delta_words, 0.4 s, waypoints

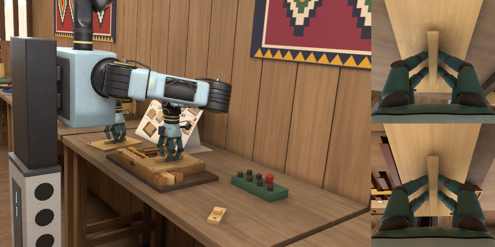R -33 442 1388, 0 100 -1, 59 -1 -80, 12, tips 18 -14 130, 19 14 130, -19 14 130, -19 -14 130. L -302 485 1744, 0 100 0, 76 0 -65, 16, tips 18 16 131, 19 -16 131, -19 -16 132, -19 16 132. Base. Camera 1313, 1 22 98, 100 -6 0

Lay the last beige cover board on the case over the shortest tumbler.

R up 3 tipaway 0 open 8t500496500i500503500m500503500r500496500 L away 1 close 16t500471482i500542470m500543469r500457469 B500500500
